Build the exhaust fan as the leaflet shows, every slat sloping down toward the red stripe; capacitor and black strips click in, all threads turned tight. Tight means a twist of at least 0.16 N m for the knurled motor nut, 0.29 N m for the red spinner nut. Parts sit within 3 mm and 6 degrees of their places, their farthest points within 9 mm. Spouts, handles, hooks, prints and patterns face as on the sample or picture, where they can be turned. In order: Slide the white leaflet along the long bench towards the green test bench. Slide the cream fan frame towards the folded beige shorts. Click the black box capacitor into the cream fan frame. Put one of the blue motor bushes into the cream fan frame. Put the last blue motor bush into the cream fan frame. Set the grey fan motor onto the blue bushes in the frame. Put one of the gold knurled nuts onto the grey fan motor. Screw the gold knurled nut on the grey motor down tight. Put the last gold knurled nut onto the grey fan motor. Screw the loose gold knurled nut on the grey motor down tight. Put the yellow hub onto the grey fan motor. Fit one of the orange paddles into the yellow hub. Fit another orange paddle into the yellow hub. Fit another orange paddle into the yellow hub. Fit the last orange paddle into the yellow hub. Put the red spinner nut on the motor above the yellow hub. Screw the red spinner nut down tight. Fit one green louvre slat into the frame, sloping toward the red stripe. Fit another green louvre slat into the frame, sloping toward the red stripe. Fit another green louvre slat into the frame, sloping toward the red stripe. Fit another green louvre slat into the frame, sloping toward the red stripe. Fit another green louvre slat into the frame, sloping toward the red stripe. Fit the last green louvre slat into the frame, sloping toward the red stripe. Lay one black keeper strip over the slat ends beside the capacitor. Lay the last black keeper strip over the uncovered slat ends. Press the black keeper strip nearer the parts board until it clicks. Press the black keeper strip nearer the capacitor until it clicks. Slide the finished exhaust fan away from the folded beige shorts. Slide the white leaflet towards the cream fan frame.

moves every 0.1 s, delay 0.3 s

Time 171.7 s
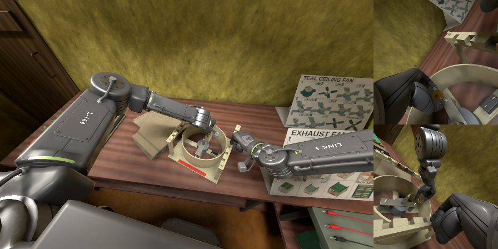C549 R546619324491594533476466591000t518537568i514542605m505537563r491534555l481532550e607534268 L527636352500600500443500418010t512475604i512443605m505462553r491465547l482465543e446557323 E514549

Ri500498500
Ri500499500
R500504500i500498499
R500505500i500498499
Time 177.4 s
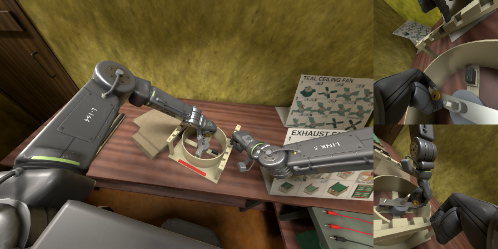C549 R547619324491594534476465590000t518537568i515539604m505537563r491534555l481532550e606534270 L527641350499600508405501470010t509475604i512443605m505462553r491464547l482465543e451550323 E514549

Ri500502500 L498500499499515500500t500487496i501509497
R500508499 L498500499499515500500
Ri499503500 L499500499500517500500
Ri499503500 L499500500500527500500
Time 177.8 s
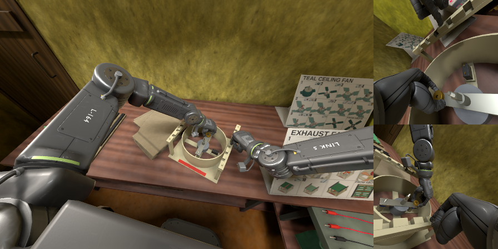C549 R546620325491594534476465590000t518537568i514540605m505537563r491534555l481532550e606533270 L527640352501599510401502485011t514477605i513445605m505462553r491464547l482465543e449552324 E514549

Ri499503500 L498500500500540500500
Ri499504500 L497500500499551499500
L498500500499555498500t500491498i502509498e536529495
L498500499499543498500t500497499i501504499
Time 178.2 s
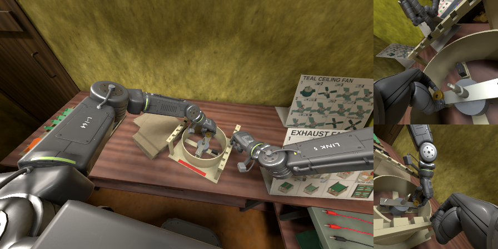C549 R546620324491594534476465590000t518537568i514541605m505537563r491534555l481532550e606534270 L527641351502600509400501510010t513477604i512444605m505462553r491464547l482465543e443563323 E514549

Ri499504500 L499499499500526499500t500501500i500501500
Lt500501500i499499500
Ri499505501 Lt500501500i500498500
Lt500502500i500498500
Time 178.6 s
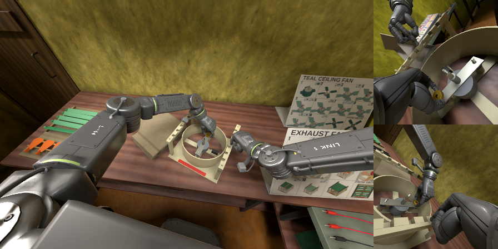C549 R546619324491594534476465590000t518537568i514541605m505537563r491534555l481532550e606534270 L526640352508600505419503559011t513477604i513444605m505462553r491464547l482465543e450574322 E514549

Lt500504500i500497500
Ri499505501 Lt501503500i500498500
Lt500503500m500501504r500502502l500501503
Ri499505501 Li500499500m500501506r500502503
Ri499506501 Li500499500m500501506r500501505l500502505
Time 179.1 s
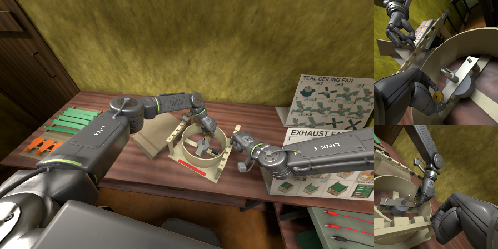C549 R546619324491594534476465590000t518537568i514542605m505537563r491534555l481532550e606534270 L526640351508600505423503564016t513480605i512441605m505462553r491464547l482465543e453574322 E514549

Ri499506501 Li500499500m500500505l500500503
Ri499506501 Lm500500504r500500502l500500502
Ri499506501 L499501500499496500500t499505500i500495500m500500502r500500502l500500501
Ri499506501 L498501501499487501500t500510500i500490500m500500501l500500501
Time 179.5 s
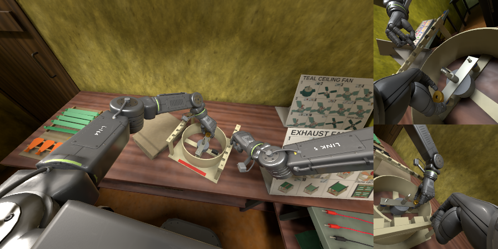C549 R546619324491594534476465590000t518537568i514542605m505537563r491534555l481532550e606534270 L526640352508600506423502564019t513483605i512439605m505464558r492466550l482466546e453574322 E514549

Ri499506501 L496501501498476502500t500514500i500486500r500500502
L495500501497466503500l501500501
Ri499507501 L493500502496459503500r500500501e471482503
Ri499507501 L493500502496456502500e474475503
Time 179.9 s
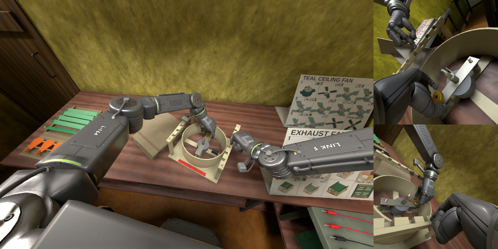C549 R546619324491594534476465590000t518537568i514542605m505537563r491534555l481532550e606534270 L526640352507600505420502560026t512487605i512434605m505464562r492466554l481466548e452574322 E514549

Ri499507501 L493500502496458501500e483472504
Ri499507501 L494500501496465500500l500501501e490473503
Ri499507501 L494500498497475500500
Ri499507501 L493500493498486500500
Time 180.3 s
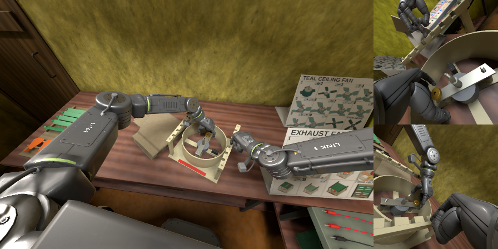C549 R546619324491594534476465590000t518537568i514542605m505537563r491534555l481532550e606534270 L524640352502600504404500529041t513498605i512424605m505464562r492466555l482466549e443569323 E514549

Ri499507501 L490500489
Ri499507501 L488500489499498500500
L486501492
L485501496i501505501
